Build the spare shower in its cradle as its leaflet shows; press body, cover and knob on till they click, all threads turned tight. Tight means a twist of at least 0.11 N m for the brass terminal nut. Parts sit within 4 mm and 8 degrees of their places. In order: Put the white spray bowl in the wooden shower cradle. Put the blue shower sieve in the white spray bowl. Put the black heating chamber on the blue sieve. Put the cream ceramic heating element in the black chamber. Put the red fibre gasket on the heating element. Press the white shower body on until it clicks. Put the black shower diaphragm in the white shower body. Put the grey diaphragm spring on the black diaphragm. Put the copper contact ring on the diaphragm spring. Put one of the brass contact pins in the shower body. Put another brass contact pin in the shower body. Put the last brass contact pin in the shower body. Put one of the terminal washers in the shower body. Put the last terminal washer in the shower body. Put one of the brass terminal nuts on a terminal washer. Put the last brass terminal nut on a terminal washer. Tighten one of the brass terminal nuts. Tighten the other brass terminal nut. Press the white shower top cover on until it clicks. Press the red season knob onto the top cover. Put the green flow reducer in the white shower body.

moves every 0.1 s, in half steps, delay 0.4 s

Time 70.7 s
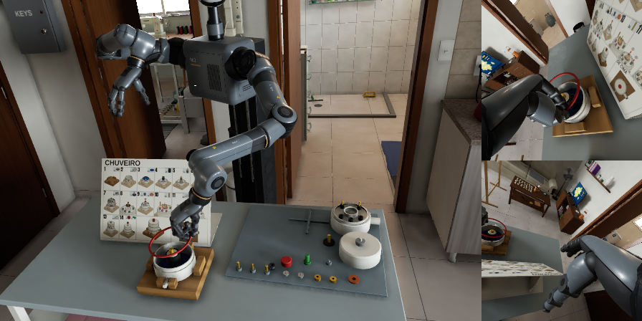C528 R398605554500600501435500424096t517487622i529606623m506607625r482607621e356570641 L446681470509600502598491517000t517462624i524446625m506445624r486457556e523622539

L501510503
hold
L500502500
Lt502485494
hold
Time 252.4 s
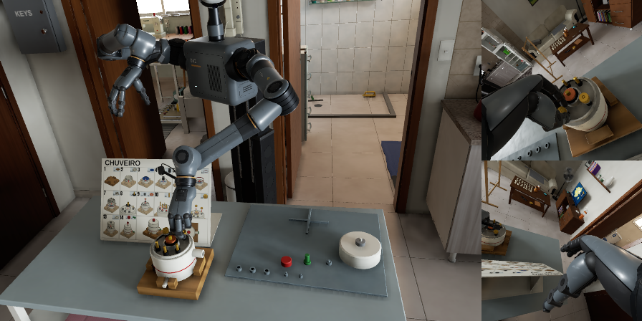C528 R398605554500600501435500424096t517487622i529606623m506607625r482607621e356570641 L440679473499600500502500600015t518468623i525440624m506434625r487459558e521600530

L500500500502390496500t499501500i500498500m500502499r500500502e381518520
L499500502501408498500t499496500m500506499r500501509
L499498502501434498500i500498501
L500500504503462499500i500498501m500500499
L501498503500484500500i500501500m500502499
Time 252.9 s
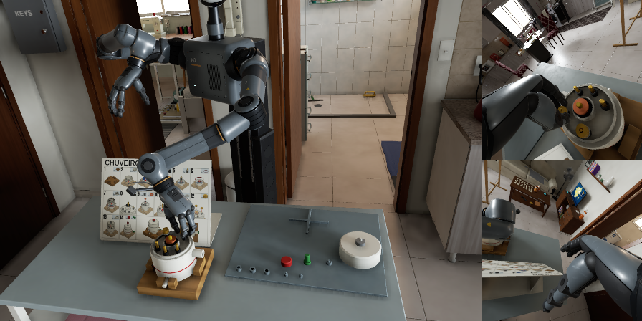C528 R398605554500600501435500424096t517487622i529606623m506607625r482607621e356570641 L440679472500600499414500552016t518468623i525438624m506434625r487459558e495609531

Lt501493498i500504499m500505498r500499498
Lt501491497i500505498m500506498r500500497
L500500500r500500497
Lt501490497i500504499m500506498r500500497
L500498500500506500500r500500497
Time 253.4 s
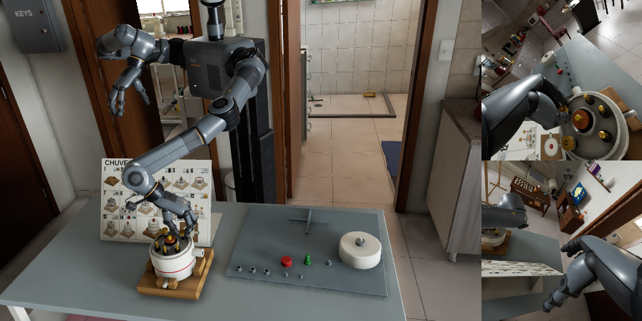C528 R398605554500600501435500424096t517487622i529606623m506607625r482607621e356570641 L440679473500600500400500501014t517466624i525436625m506436624r487460567e476611536

L500498500500522500500t501489496r500500497
L500500500500542500500i500505499m500507498r500500497
L501500503500572500500
L501498503499596502500t501488496i500506498m500508497r500499497e608478473
L503498503499606502500t501487496
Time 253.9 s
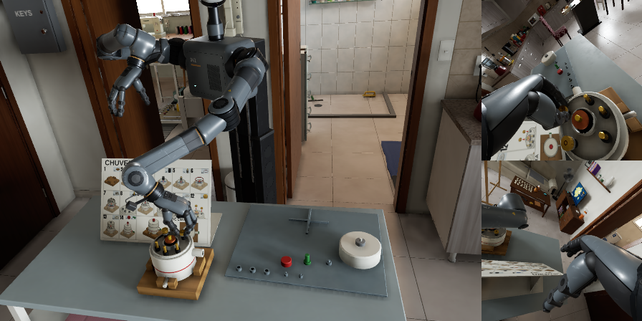C528 R398605554500600501435500424096t517487622i529606623m506607625r482607621e356570641 L440679473501600500400501502011t517465623i525438624m506438624r487460562e477611535

L502500505500608500500
L500498504500612500500r500499499
L501498503499614502500e600456504
L501498503499612502500
L501498503502612501500
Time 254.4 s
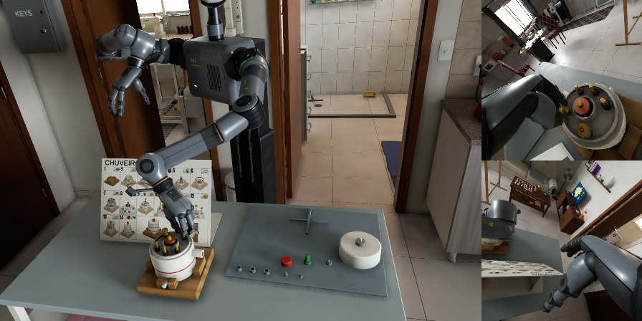C528 R398605554500600501435500424096t517487622i529606623m506607625r482607621e356570641 L440679473501600499426501567010t517465623i525439624m506438624r487459558e500607530

L502498501502610501500
L503498499501604503500e539458512
L503498499498584504500
L501498498498556504500t500489497i500504499m500506498r500499500
L499498497501512503500t500496499i500502500m500502499
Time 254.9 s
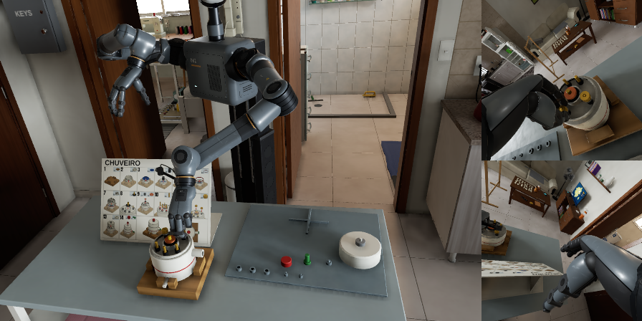C528 R398605554500600501435500424096t517487622i529606623m506607625r482607621e356570641 L441679474501600500521500598010t518464623i525439624m506438624r487458557e524598531

L499498497502472501500t500501500i500499500m500499500r500501500
L498498499500436500500i500499500m500499500r500501500
L496500498500408500500t500501500i500498500m500498500e477532493
L497500497500392500500
L497498497500388500500i500499500
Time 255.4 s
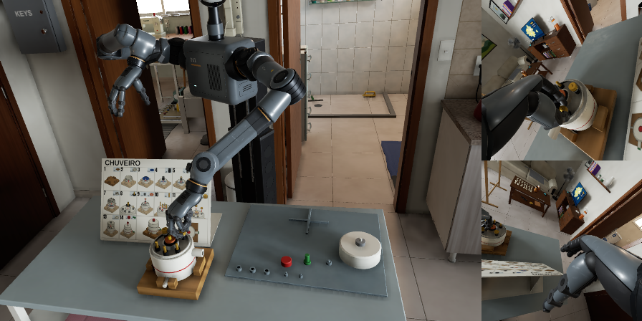C528 R398605554500600501435500424096t517487622i529606623m506607625r482607621e356570641 L441679474500600499573501568011t517465623i525438624m506438624r486457557e529591532

L497498497501386498500
L497500497501386498500t501500499i500501500m500501500e405536489
L497500497499386497500i500502500
L497500497499388497500
L498502499502388496500t500499500
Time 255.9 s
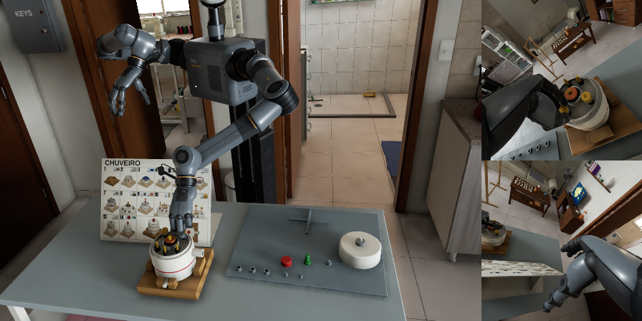C528 R398604554500600501435500424096t517487622i529606623m506607625r482607621e356570641 L441679474499600500500500600016t517468624i525436624m506435625r487458557e521600530

L498500499503390497500t499501501m500502500r500501507e377516521
L500500500503410499500t499498501i500504500m500505500r500502510
L500498500501438498500t499497500m500501500
L501498503499480497500t500498500i500502500m500501499
L498498504498522499500t501494498m500503498
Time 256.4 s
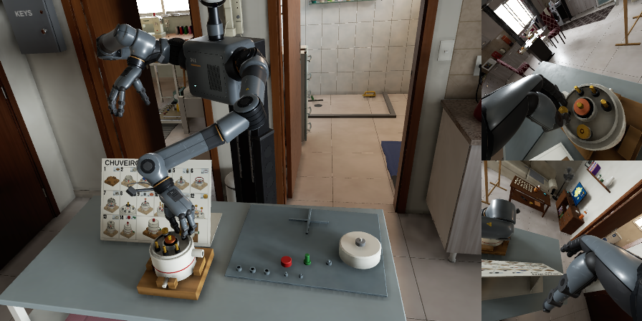C528 R398605554500600501435500424096t517487622i529606623m506607625r482607621e356570641 L440679472500600499413500550015t518468623i525438624m506436625r487458557e494610531

L500498500500564500500t502490497i500503498m500507497r500500497e576486477
L502498501500594500500t501489496i500505498m500508497
L502498505500608500500t501489496i500506498r500500497
L500498504499610502500t500487496i499506498m500508497r500500497e611466487
L500498504499612502500r500500497
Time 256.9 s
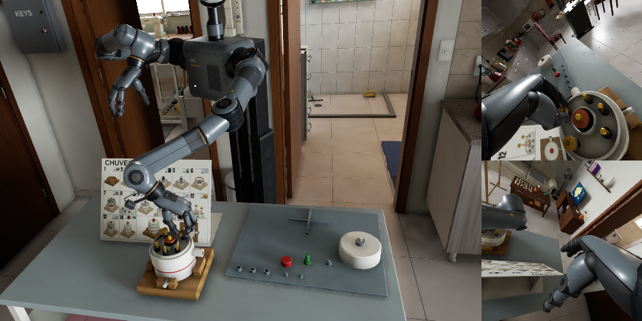C528 R397605554500600501435500424096t517487622i529606623m506607625r482607621e356570641 L440679473501600500401501513013t517467624i525439625m506437625r487460567e481611534

L500498504500612500500r500500497
L501498503500610500500r500500497
L501498503501610503500e578460515
L502498501501610503500
L502498501501608503500r500499498
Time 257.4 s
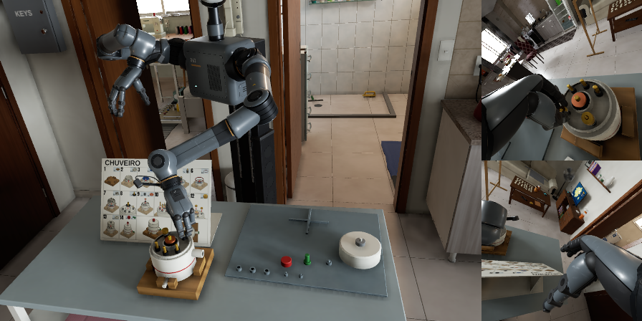C528 R398605554500600501435500424096t517487622i529606623m506607625r482607621e356570641 L440679473501600499455501589010t518465623i525440624m506438624r487460562e509603529

L503498499499588502500
L501498498499562502500e503470499
L499496497499536502500r500498499
Lt499489496m500507497
L499498497t498492497i500504499m500505498
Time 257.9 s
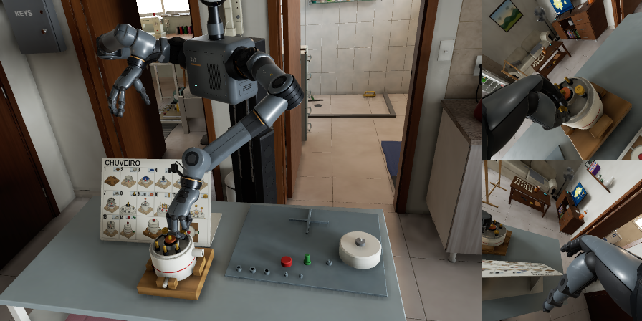C528 R398605554500600501435500424096t517487622i529606623m506607625r482607621e356570641 L441679474501600500554499584009t518465623i525440624m506438624r487460558e527594532

Lt498490497m500506498
Lt499488496i500505498m500507497
hold
L498498499t500495499i500502500m500503499
Lt500501500i500499500m500499500
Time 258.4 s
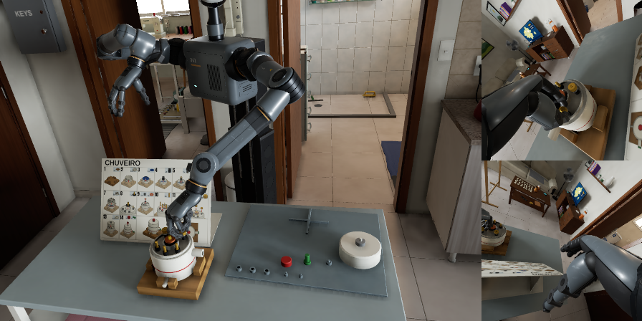C528 R398605554500600501435500424096t517487622i529606623m506607625r482607621e356570641 L441679474500600499576501564010t518466623i525440624m506439624r486457556e528590532

Lt500501500i500499500
Lt500501500i500498500m500498500
Lt500501500i500497501m500498500
Lt500503500i500496501m500496500
Lt500503499i500497500m500497500
hold
Lt499502500i500498500r500501505
Lr500503506
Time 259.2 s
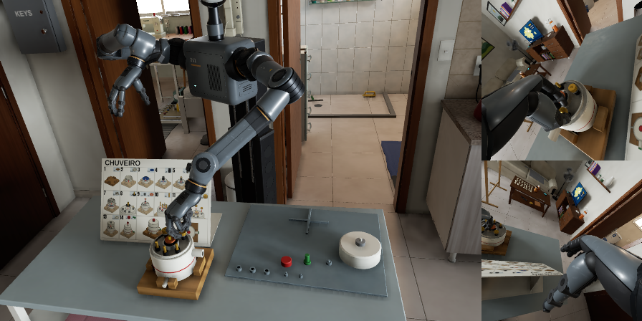C528 R398605554500600501435500424096t517487622i529606623m506607625r482607621e356570641 L441679474500600499576501565016t518469624i525438624m506436625r486457556e528590532

L500500500502490501500r500502507
L500500500502474501500i500499500r500501505
L499500502500452500500r500500504
L497500501500428500500
L498500499500414500500e476530495
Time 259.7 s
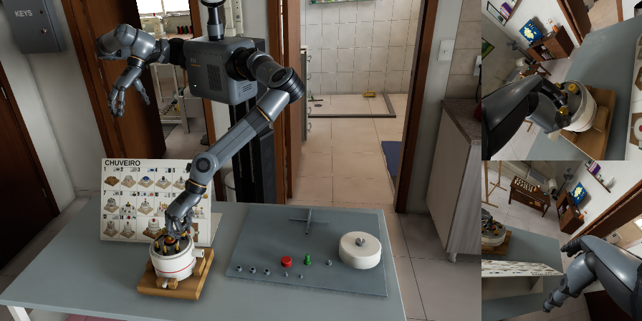C528 R398605554500600501435500424096t517487622i529606623m506607625r482607621e356570641 L441679474500600499576501565022t517473623i525434625m506434625r487460561e528590532

L496500498498410499500
L496500498498410499500e445526486
L498502499501410498500
L499498497501410498500
L498498499501412498500
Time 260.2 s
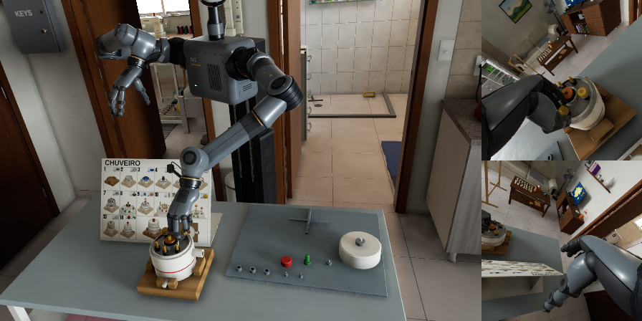C528 R398604554500600501435500424096t517487622i529606623m506607625r482607621e356570641 L441679473499600500526500596023t517473623i525434624m506433625r487460566e526596532

L498500499501412498500e416528498
L500500500501412498500
L498500499501410498500
L500502500503410499500
L500500500503426499500
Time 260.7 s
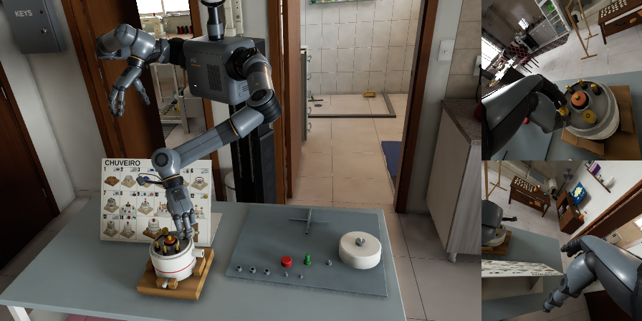C528 R398605554500600501435500424096t517487622i529606623m506607625r482607621e356570641 L440679473499600499446500584023t517473623i525434624m506433625r487460566e510604529

L499500502501448498500
L499500502501472498500e462496508
hold
hold
hold
